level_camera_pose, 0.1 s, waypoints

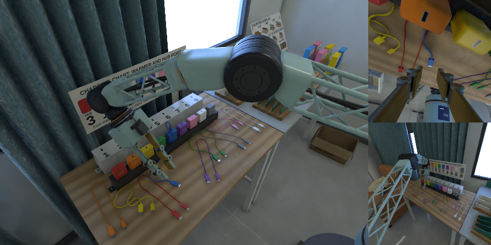R -86 664 483, 54 79 -29, 46 0 89, 39. Camera 744, -1 66 75, 100 2 0
R479666371554579471546500589039

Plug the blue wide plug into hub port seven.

R480670370554579472546501589028
